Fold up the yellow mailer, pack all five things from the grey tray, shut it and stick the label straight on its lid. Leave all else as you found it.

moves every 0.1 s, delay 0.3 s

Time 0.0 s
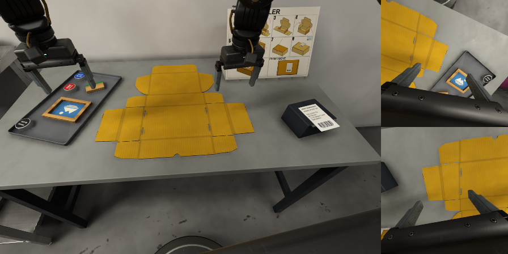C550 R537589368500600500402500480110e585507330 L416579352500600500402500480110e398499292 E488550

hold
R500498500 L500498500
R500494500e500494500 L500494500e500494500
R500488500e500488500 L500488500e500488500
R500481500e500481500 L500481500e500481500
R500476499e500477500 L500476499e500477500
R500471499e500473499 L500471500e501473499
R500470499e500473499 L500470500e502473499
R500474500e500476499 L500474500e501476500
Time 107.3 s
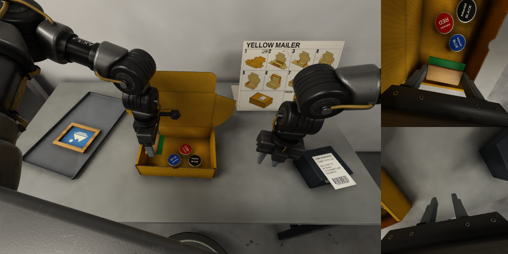C551 R563628315500600500597500475034e615534299 L470633334500600500495500400079e415537342 E514552

L500524500
L500511500
hold
hold
L500500500500500500519
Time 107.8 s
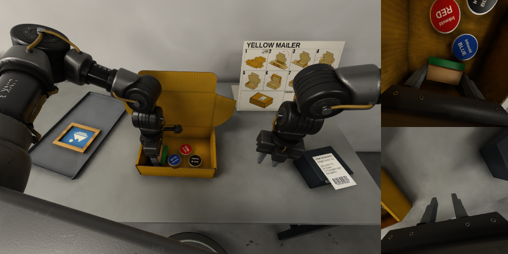C551 R563628315500600500597500475034e615534299 L470650335500600500495500400079e418551344 E514552

hold
hold
hold
hold
hold
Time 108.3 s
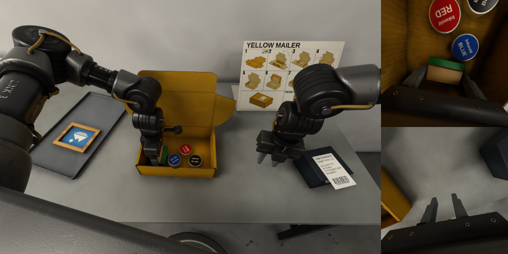C551 R563628315500600500597500475034e615534299 L470651335500600500495500400091e418552344 E514552

hold
L500499500
L500496500
Re500500500 L500481500e500482500
L499465500
L498452500
L495450498
L484458495
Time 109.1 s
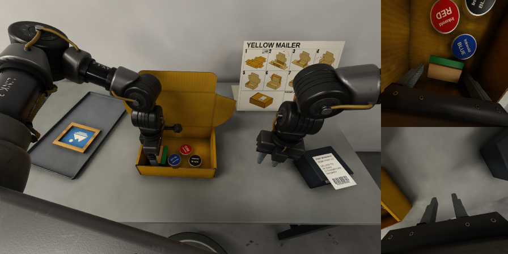C551 R563628315500600500597500475034e615534299 L470646335500600500495500400098e418550344 E514552

L470471491499499501500
L457486489499496501500
L451493491499491500500e450495478
L451498495500481500500
L456499499500471500500
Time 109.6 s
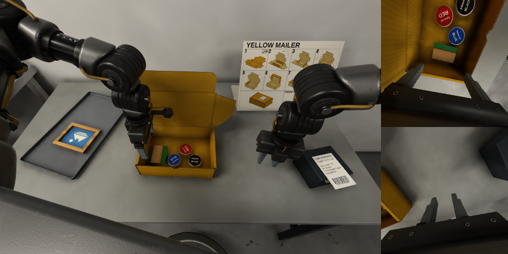C551 R563628315500600500597500475034e615534299 L463627333500600500496500400098e409535340 E514552

L460500503500463501500
L462500506500459501500
L463500507500458500500
L463501507500458500500e468504474
L463501508500458500500e471504474
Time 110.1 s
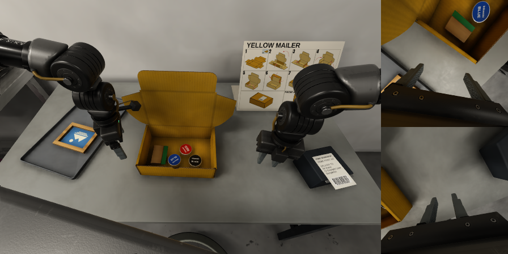C551 R563628315500600500597500475034e615534299 L441626332500600500538500407098e387535329 E514552

L464501512500457501500e475504477
L466503516500458501500e479507480
L467505520500458501500e484507484
L468507523500458500500e487507486
L469507526501458500500
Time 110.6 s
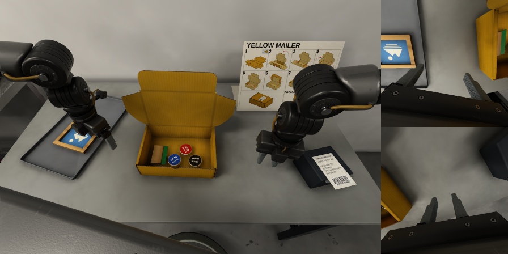C551 R563628315500600500597500475034e615534299 L423627336500600500589500455098e371538317 E514552

L470507528501458501500
L470507529500458501500
L469507529500457501500
L469508529501457500500
L469508528501458500500e502502503
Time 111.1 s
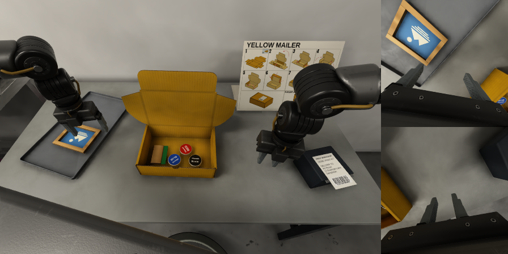C551 R563628315500600500597500475034e615534299 L408630348500600500597500524098e366541311 E514552

L468508529501458500500
L469507529500459501500
L472507527500461501500
L482505519500474501500
L492502508
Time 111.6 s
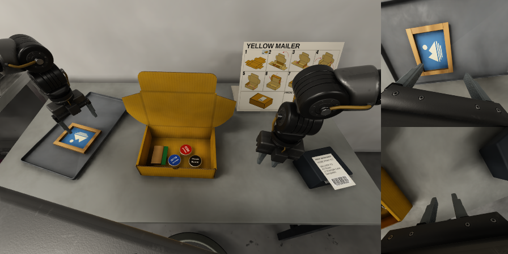C551 R563629315500600500597500475034e615534299 L393635362501600500557500582098e366544312 E514552

hold
L500498499501500500500
hold
hold
L501505500500501500460
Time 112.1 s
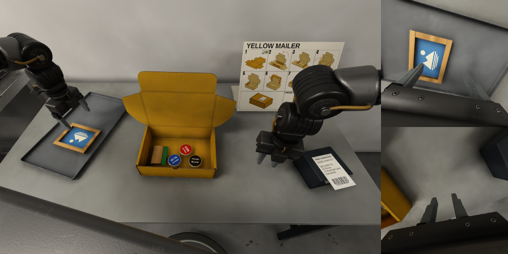C551 R563629315500600500597500475034e615534299 L386636368500600499530501596098e369545315 E514552

L501509500500500500460
L500512499500500500460
L500511499500500500460
L500512499500500500470
L500512499
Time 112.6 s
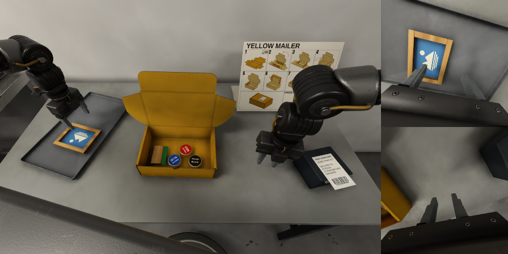C551 R563629315500600500597500475034e615534299 L386638368500600500529500596075e369546315 E514552

L500516499
L500519499
L500521500
L500519500
L500512500
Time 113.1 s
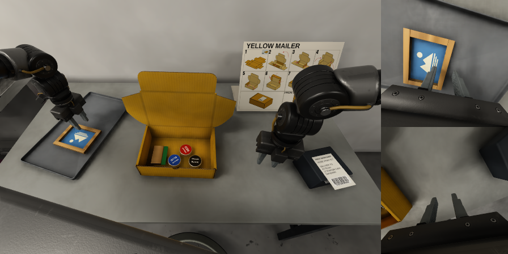C551 R563629315500600500597500475034e615534299 L386645368500600500529500596038e369549315 E514552

hold
hold
hold
hold
L500499500500500500462
hold
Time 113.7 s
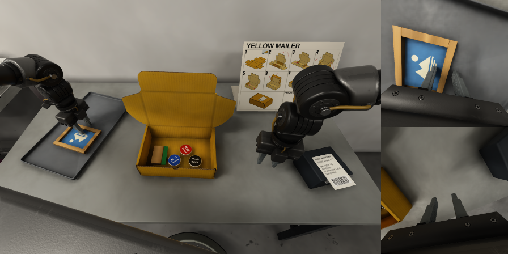C551 R563629315500600500597500475034e615534299 L386651368500600500529500596038e371552317 E514552

hold
hold
hold
hold
hold
hold
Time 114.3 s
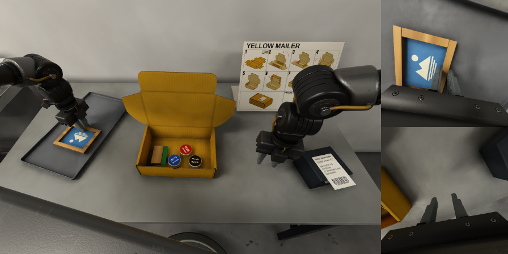C551 R563629315500600500597500475034e615534299 L386651368500600500529500596014e371552317 E514552

hold
L501499500
L501494500
L501479499500502500500
L502465496500504500500e493481492
L508462486500512500500
L514468477500521501500
L519477468499530501500
L522483465499535500500
L524486462499538499500
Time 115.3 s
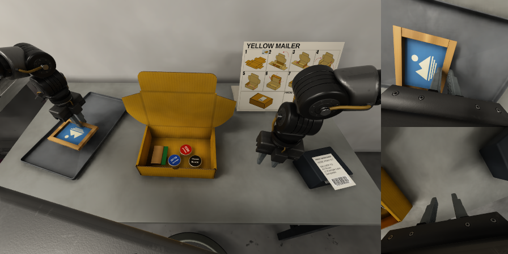C551 R563629315500600500597500475034e615534299 L387641366500600501535499594014e368547314 E514552

L525486461498538498500
L525488461497538498500
L525490460496538497500
L525493460495538496500
L525494461495537495500e498496496
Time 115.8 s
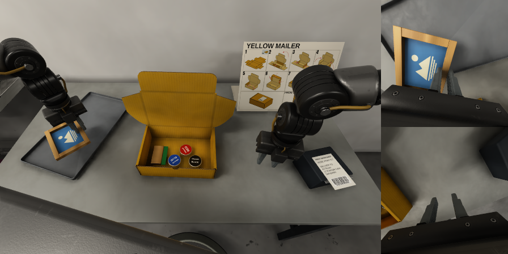C551 R563629315500600500597500475034e615534299 L398632350500600500580500560014e362544305 E514552

L526495464494537495500
L528496469494537495500
L531496476494538495500
L533498482494538495500
L535499490495538494500
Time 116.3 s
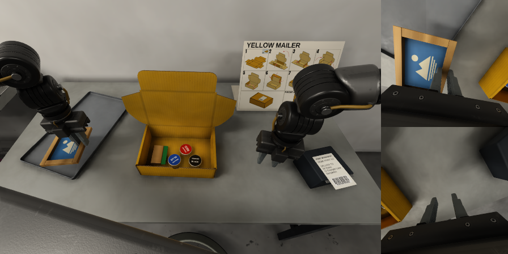C551 R563628315500600500597500475034e615534299 L410627331504600492600496502014e360542303 E514552

L537500495495537494500e531490534
L537499499497536495500
L537499500500536496500
L537500499504537496500
L536500500507536496500
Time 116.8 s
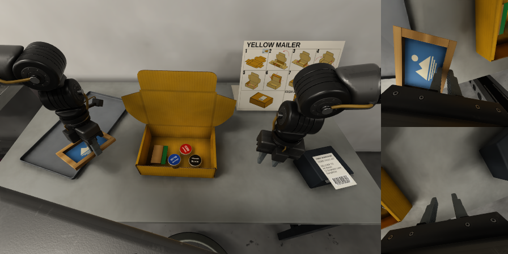C551 R563628315500600500597500475034e615533299 L425626323504598481581486443014e370539315 E514552

L536500499509535497500
L537500500510533497500e542487525
L541500500510529497500e550482524
L544499500508524497500e552484522
L550499499506517498500
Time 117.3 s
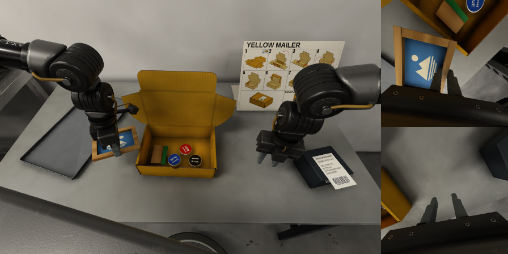C551 R563628315500600500597500475034e615534299 L443626323499599487533488406014e388536330 E514552

L554499499504510499500
L557500499502504499500
L560500500
L559501499e561498507
L556504499500500500500
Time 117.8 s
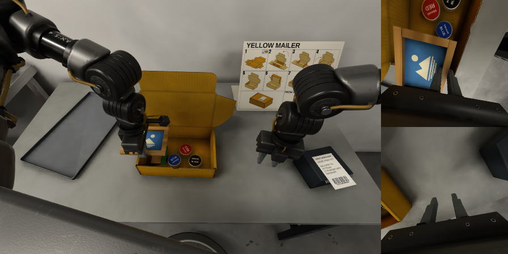C551 R563628315500600500597500475034e615534299 L465627323499600499497499400014e414531341 E514552

L543514499
L528527499
L511538500
L502542501
L499535501
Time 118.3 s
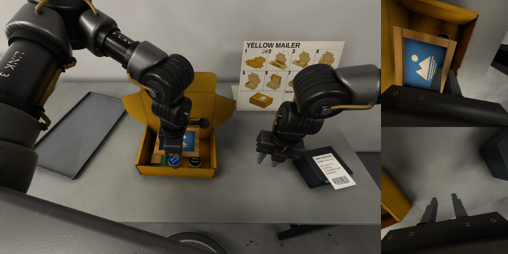C551 R563628315500600500597500475034e615534299 L492628323499600500495500400014e443532345 E514552

L499525500e500526501
L500512499
hold
hold
hold
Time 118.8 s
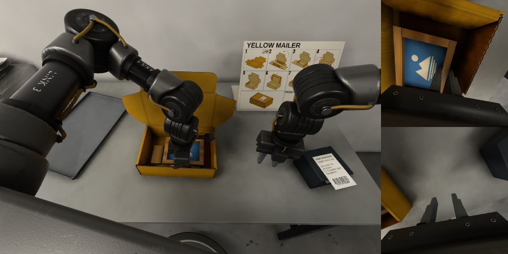C551 R563628315500600500597500475034e615534299 L495645323500600500495500400014e448547346 E514552

L499501500500500500526
hold
hold
hold
hold
hold
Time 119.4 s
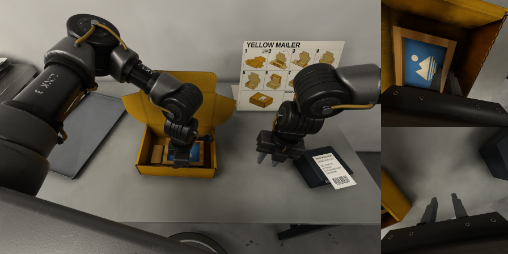C551 R563628315500600500597500475034e615534299 L495646323500600500495500400022e447548346 E514552

L501499500
L500498500
L500489500
L500475500
L500461500
L500452500
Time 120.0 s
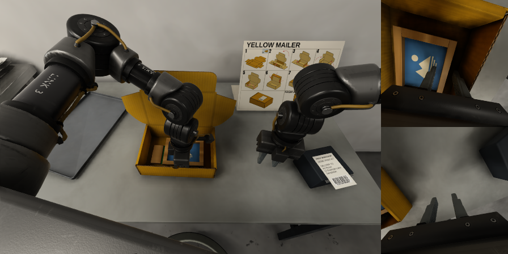C551 R563628315500600500597500475034e615534299 L495646323500600500495500400040e447548346 E514552

L500458499
L500476500
hold
hold
hold
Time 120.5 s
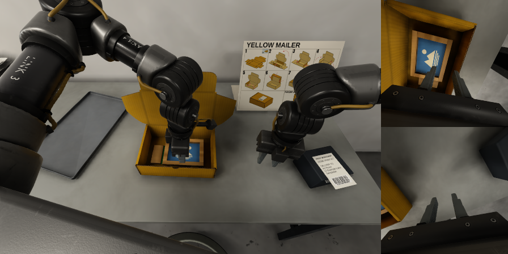C551 R563628315500600500597500475034e615534299 L495627323500600500495500400040e445534345 E514552

hold
R500495499e500494500 L500496499e501494500
R500488500e500487500 L500488499e501486500
R500479500e500479500 L500479500e500478500
R500473500e500475500 L500473500e499474500
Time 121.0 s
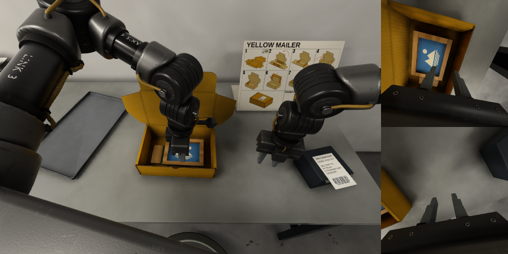C551 R563628315500600500597500475034e615534299 L495627323500600500495500400040e445533345 E514552

R500469499e500471499 L500469500e499470499
R500472500e500473499 L500472500e499473499
R500478500e500478500 L500478500e500478500
R500480500e500479500 L500480500e500480500
R500480500e500480500 L500480500e500480500
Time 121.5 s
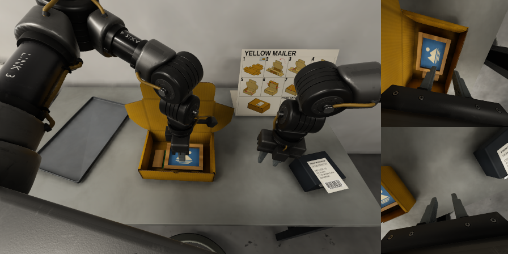C551 R563627315500600500597500475034e615534298 L495626323500600500495500400040e445533345 E514552

R500479500e500480500 L500479500e500480500
R500482499e500482501 L500482499e500481501
R500487500e499485502 L500487499e501486501
hold
hold
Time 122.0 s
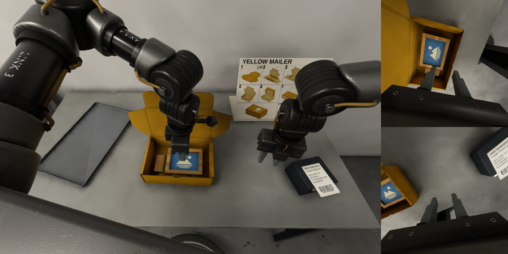C551 R563626315500600500597500475034e615533298 L495625323500600500495500400040e445532344 E514552

hold
hold
L500499500
B499500499
B492500492
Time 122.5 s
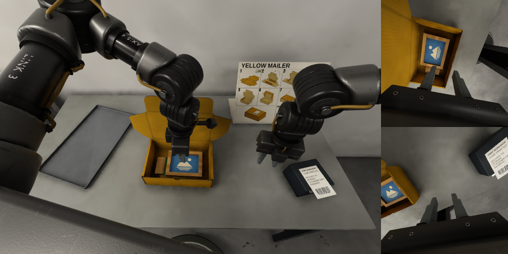C551 R563628315500600500597500475034e615534299 L495627322500600500495500400040e445533345 E514552

B478500478
B462501462
L501497494 B451502451
R501497491 B447502447
B451502453
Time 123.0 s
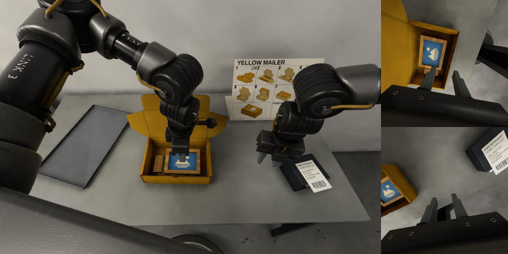C552 R563629314500600499597499475034e614533299 L495628322500600499495499400040e444533343 E514552

B463501465
B480500481
R497503509 L498504508 B494500501
B501500519
B502500536
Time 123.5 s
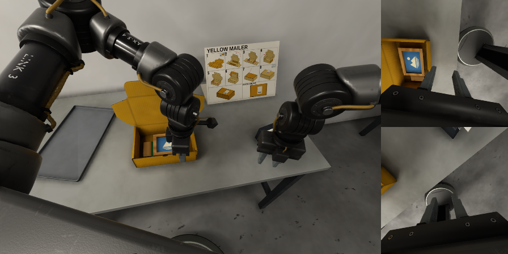C551 R563628316500600501597500475034e615534303 L495627324500600501495501400040e444533348 E514552

L498499498 B501500551
L497498497 B501500564
R497499500 B501500571
B501500571
B501500569
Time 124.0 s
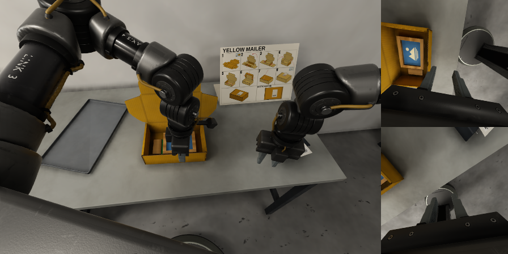C551 R562628315500600500597500475034e616533296 L495627323499600500495500400040e447533346 E514552

B501500561
L500499498 B501500549
R501499498 B501500535
R502500499 B501500518
L502500500
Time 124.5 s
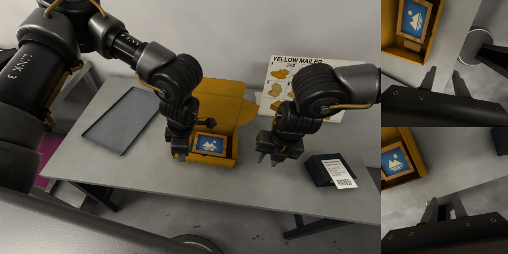C551 R562628315500600499597500475034e616533297 L495627323500600500495500400040e447533345 E514552

R503501499 L503500500
hold
hold
hold
hold
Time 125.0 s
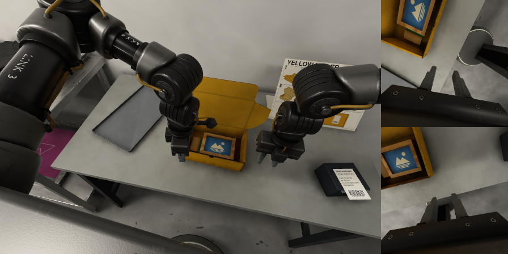C551 R563628315500600500597500475034e614533299 L495627323500600500495500400040e444533345 E514552

hold
hold
hold
hold
R506492512502486502506 L491493519499497498500
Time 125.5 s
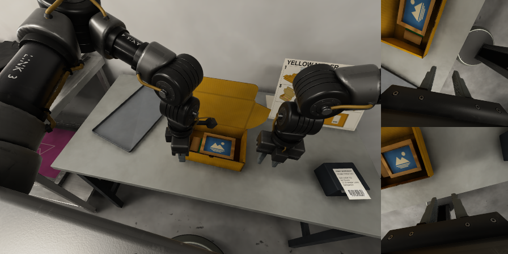C551 R563628315500600500597500475034e615534299 L495627323500600500495500400040e445533345 E514552

R512484524504472504500 L483486539498494495500
R516479532505464505500 L478480553498492493500
R515479532505463505500 L477481553498493493500
R516479532506463505500 L477480552498493494500
R517479531506463505500e512487487 L479480551498493494500
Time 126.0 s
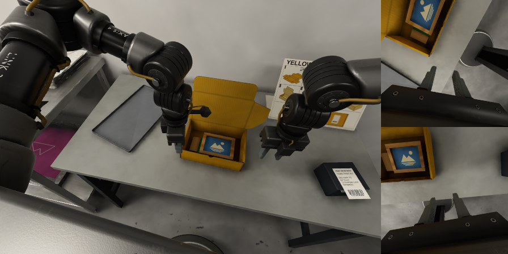C551 R566625321497600502600503497040e617532297 L491624332504600498500498400040e436532345 E514552

R517481531506464505500e506487491 L482481550498494494500
R516481532506465505500 L483483550498496493500
R513484532506468505500 L487485548499499493500
R511486533506470505500 L492487546500503493500
R509489535507473504500 L499490543502508493500
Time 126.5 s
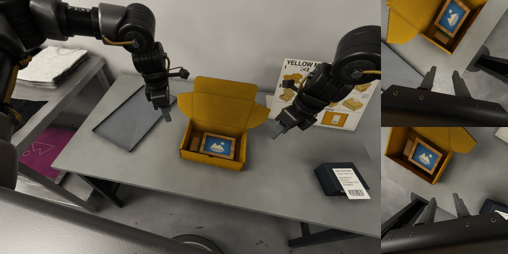C551 R574615336486599506583509556040e624526291 L481614357515599495511494401040e416529341 E514552

R508492536507476504500 L505493540503512493500e514496503
R507494537507479505500 L510495537503515493500
R505497537507481505500 L512496536504517493500
R503501535507483504500 L514501532504517493500
R500508531506485503500 L515507527504515494500
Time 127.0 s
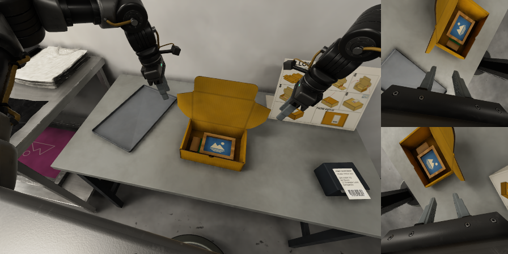C551 R578609353475597507548506588040e621524292 L479609378526596494499494400040e416529341 E514552

R494521521504490502500 L515521515502509497500
R489533512 L515533506501505498500
R487538505 L514538499
R489534503 L512534497
R492521502 L508521497
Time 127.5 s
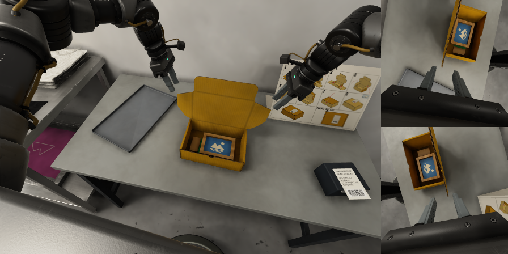C551 R578614367467594508525500597040e612528299 L486614390533594491476499403040e429531344 E514552

R497508500
hold
hold
hold
hold
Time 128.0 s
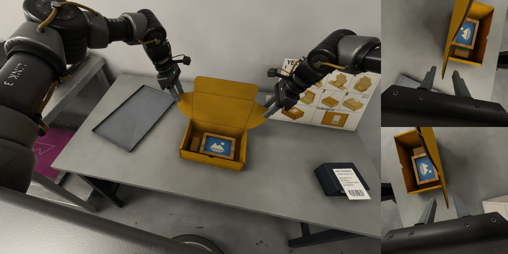C551 R574625368467594508525500597040e609537302 L490625390533594491475500403040e433540345 E514552

hold
R500500501
R500499501
hold
R500500500500499500500 L500500500
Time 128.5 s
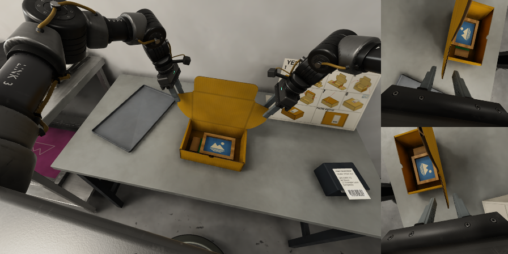C551 R574625368467594509525500597040e609537302 L490625390533594491475500403040e432540345 E514552

hold
hold
R500500500500500500460 L500500500500500500460
hold
hold
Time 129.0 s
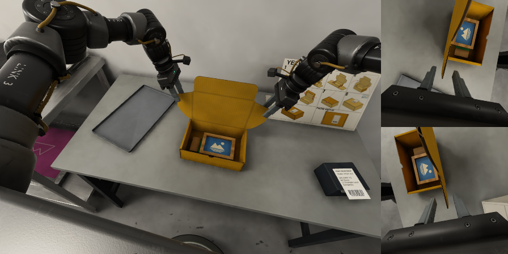C551 R574625369467594508524500597040e609537303 L490625390533594491475500403040e432540346 E514552

hold
hold
hold
hold
hold
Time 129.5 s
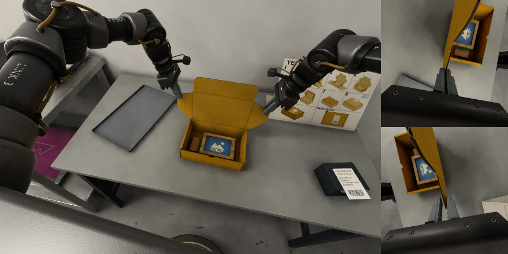C551 R574625369467594508525500597005e609537303 L490625390533594491475500403002e432540346 E514552

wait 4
R499499499
hold
hold
hold
R500499499500500500507 L500500499500500500507
R499500499500501500500 L500500499500499500500
R498500496501508500500 L500501495500492500500
R497501493501515500500 L500501492501485500500
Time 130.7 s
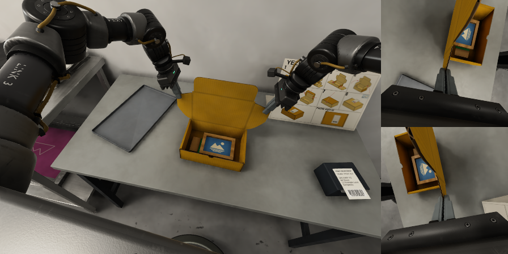C551 R574625369467594508525500597002e609537303 L490625390534594491475500403002e432540346 E514552

R495501490501519500500 L500502489501481500500
R494502490501520501500 L500502489501480499500
R493501491502520501500 L501502489501480499500
R493502492502520501500 L503502490501479498500
R492502492502520501500 L503502490501479498507
